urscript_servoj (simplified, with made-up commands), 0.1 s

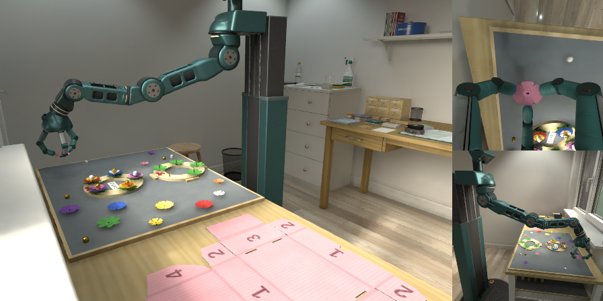R joints -4 64 36 -14 -62 -158, 733 23 77, 0 0 -100, -96 27 0, 42, tips 0 -29 137, 25 15 136, -25 14 136. Torso joints 582. Base. Camera 660 1282 416, -40 -87 -28, -91 42 0
servoj([-0.0706, 1.1184, 0.6216, -0.2442, -1.0847, -2.7587])
rq_move(183)
set_thumb([0.000, -0.029, 0.137])
set_index([0.025, 0.015, 0.136])
set_middle([-0.025, 0.014, 0.136])
set_torso([0.582])
set_base([0.000, 0.000, 0.0000])

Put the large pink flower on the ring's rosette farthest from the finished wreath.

servoj([-0.0709, 1.1233, 0.5975, -0.2472, -1.0680, -2.7535])
rq_move(189)
set_thumb([0.000, -0.028, 0.136])
set_index([0.023, 0.014, 0.135])
set_middle([-0.024, 0.014, 0.136])
set_torso([0.600])
set_base([0.000, 0.000, -0.0001])
